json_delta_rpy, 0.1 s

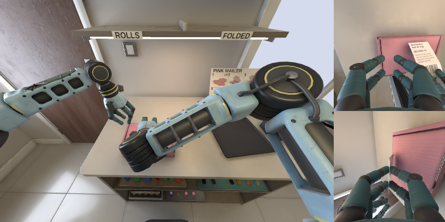R 448 68 163, 82 2 -58, -58 -1 -82, 0, tips 18 -5 131, 19 6 131, -19 4 130, -19 -8 130. L 491 186 164, -1 -17 -98, -3 -98 17, 17, tips 19 17 131, 19 -17 131, -19 -17 131, -19 17 131. Base. Head 0 41. Camera 138 2 524, 75 0 -66, 0 -100 0

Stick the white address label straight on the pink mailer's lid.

{"right": {"thumb": {"thumb_x": 1.0, "thumb_y": 0.5, "thumb_z": -0.7}, "index": {"index_x": -1.0, "index_y": 0.9, "index_z": 0.6}, "middle": {"middle_x": -1.0, "middle_y": 0.9, "middle_z": 0.3}, "ring": {"ring_x": -1.0, "ring_y": 0.3, "ring_z": 0.8}}}
